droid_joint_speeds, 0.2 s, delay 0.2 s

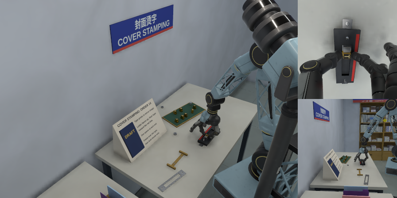R joints -19 10 -20 140 9 27 -30, 477 6 42, 7 1 -100, 92 38 7, 21, tips 0 -24 175, 30 95 176, 0 20 178, -30 99 175. Torso joints 404. Base. Camera -398 897 1067, 74 -41 -53, -49 -87 -2

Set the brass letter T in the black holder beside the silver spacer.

[-0.03, -0.07, -0.02, -0.02, -0.07, 0.08, 0.06, 0.78, 0.000, -0.005, 0.000, 0.000, 0.046, -0.035, 0.000, 0.000, 0.000, 0.000, 0.017, -0.015, 0.000, 0.000, 0.000, 0.00]
